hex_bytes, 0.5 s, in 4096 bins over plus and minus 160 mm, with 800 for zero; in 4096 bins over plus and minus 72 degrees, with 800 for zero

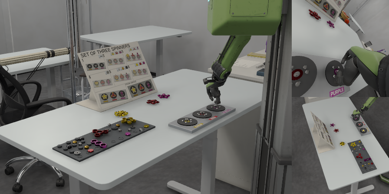R 322 623 1789, 20 98 6, -26 0 97, 16, tips 17 25 107, 17 68 108, 6 44 74, -10 40 66. Camera 668, 0 32 95, 100 0 0

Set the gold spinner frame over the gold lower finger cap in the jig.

CF975B61F7EA871751A8F7F77D68047F982B807800800800800800800
